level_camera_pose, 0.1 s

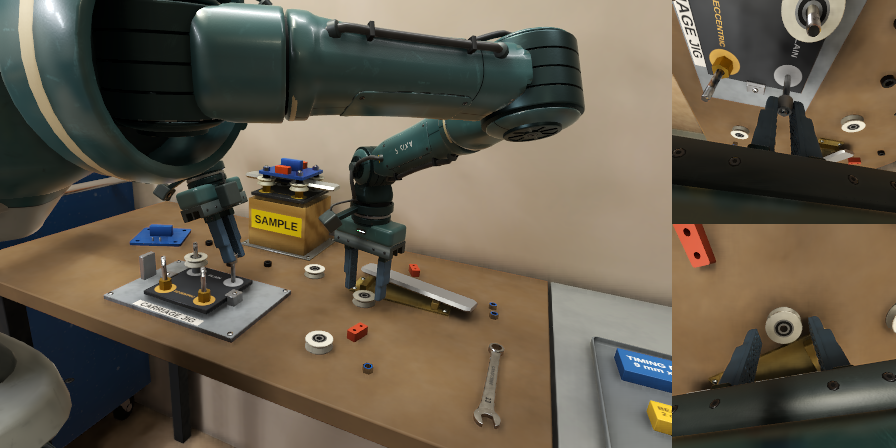R 69 335 670, 0 100 1, -77 0 63, 51. L -158 289 678, 35 92 -16, 42 0 91, 15. Base. Camera 365, 2 32 95, 100 -6 0
R517584418500600501423500563051 L461572420535592484542500591015 B500500500

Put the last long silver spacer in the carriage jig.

L461576420535592484542500591000
